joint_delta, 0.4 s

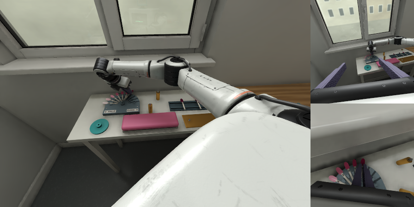R joints 83 20 -87 60 -125 94 102, 648 -259 47, 24 -44 -87, -88 -48 0, 6. L joints 25 52 48 144 -71 94 17, 327 237 367, 70 -64 -32, -67 -74 2, 128. Torso joints 277. Base. Head -40 45. Camera 133 -52 469, 55 -45 -71, -64 -77 0

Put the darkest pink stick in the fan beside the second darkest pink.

R492503499502496489505494 B500500500 E501500
